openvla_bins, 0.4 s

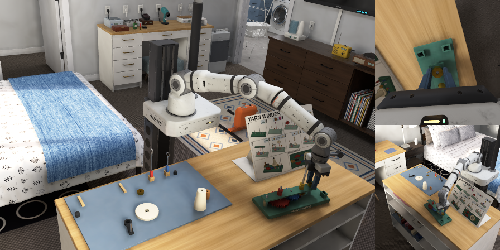R 526 247 1483, -8 88 47, 26 47 -84, 28. Base. Camera 1811, 8 -88 -47

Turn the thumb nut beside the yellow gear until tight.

128 128 128 127 141 135 0 128 128 128
